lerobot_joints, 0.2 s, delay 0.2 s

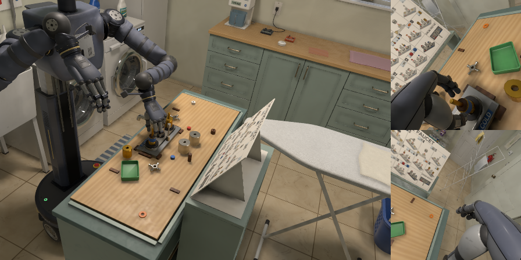R joints 83 57 -44 107 -110 103 -142, 529 -305 1259, 0 0 -100, 100 0 0, 96, tips 15 -12 123, 21 106 124, 4 106 125, -13 107 122, -28 104 102. L joints 58 25 -73 108 31 -81 59, 521 8 956, 0 0 -100, -96 29 0, 40, tips 15 -20 125, 23 -74 126, 7 -74 125, -10 -40 65, -22 -39 59. Torso joints 762. Base. Camera 1193 -857 1774, -39 72 -58, 83 55 12
{"right_j1.pos": 83.4, "right_j2.pos": 57.0, "right_j3.pos": -44.1, "right_j4.pos": 106.8, "right_j5.pos": -109.5, "right_j6.pos": 102.7, "right_j7.pos": -141.6, "right_grip.pos": 100, "right_thumb_x.pos": 14.9, "right_thumb_y.pos": -12.0, "right_thumb_z.pos": 123.1, "right_index_x.pos": 21.1, "right_index_y.pos": 105.6, "right_index_z.pos": 124.2, "right_middle_x.pos": 3.9, "right_middle_y.pos": 106.3, "right_middle_z.pos": 125.3, "right_ring_x.pos": -12.6, "right_ring_y.pos": 106.7, "right_ring_z.pos": 121.6, "right_little_x.pos": -28.2, "right_little_y.pos": 104.4, "right_little_z.pos": 102.2, "left_j1.pos": 57.7, "left_j2.pos": 24.5, "left_j3.pos": -72.7, "left_j4.pos": 107.7, "left_j5.pos": 30.9, "left_j6.pos": -81.3, "left_j7.pos": 58.7, "left_grip.pos": 41, "left_thumb_x.pos": 15.3, "left_thumb_y.pos": -19.8, "left_thumb_z.pos": 124.6, "left_index_x.pos": 23.4, "left_index_y.pos": -74.2, "left_index_z.pos": 125.5, "left_middle_x.pos": 6.6, "left_middle_y.pos": -74.4, "left_middle_z.pos": 125.3, "left_ring_x.pos": -9.8, "left_ring_y.pos": -40.1, "left_ring_z.pos": 65.5, "left_little_x.pos": -21.5, "left_little_y.pos": -38.9, "left_little_z.pos": 59.1, "t1.pos": 761.6, "forward.pos": 0.0, "left.pos": 0.0, "turn_left.pos": 0.0}

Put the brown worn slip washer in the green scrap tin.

{"right_j1.pos": 83.3, "right_j2.pos": 57.0, "right_j3.pos": -44.1, "right_j4.pos": 106.8, "right_j5.pos": -109.5, "right_j6.pos": 102.7, "right_j7.pos": -141.6, "right_grip.pos": 100, "right_thumb_x.pos": 14.9, "right_thumb_y.pos": -12.0, "right_thumb_z.pos": 123.1, "right_index_x.pos": 21.1, "right_index_y.pos": 105.6, "right_index_z.pos": 124.3, "right_middle_x.pos": 3.9, "right_middle_y.pos": 106.3, "right_middle_z.pos": 125.3, "right_ring_x.pos": -12.6, "right_ring_y.pos": 106.7, "right_ring_z.pos": 121.6, "right_little_x.pos": -28.2, "right_little_y.pos": 104.3, "right_little_z.pos": 102.2, "left_j1.pos": 56.3, "left_j2.pos": 24.5, "left_j3.pos": -73.4, "left_j4.pos": 106.7, "left_j5.pos": 29.5, "left_j6.pos": -79.7, "left_j7.pos": 58.8, "left_grip.pos": 42, "left_thumb_x.pos": 15.4, "left_thumb_y.pos": -19.4, "left_thumb_z.pos": 124.3, "left_index_x.pos": 24.4, "left_index_y.pos": -74.1, "left_index_z.pos": 125.6, "left_middle_x.pos": 6.6, "left_middle_y.pos": -73.8, "left_middle_z.pos": 125.3, "left_ring_x.pos": -9.8, "left_ring_y.pos": -40.4, "left_ring_z.pos": 66.4, "left_little_x.pos": -21.2, "left_little_y.pos": -39.0, "left_little_z.pos": 60.0, "t1.pos": 761.7, "forward.pos": 0.0, "left.pos": 0.0, "turn_left.pos": 0.0}
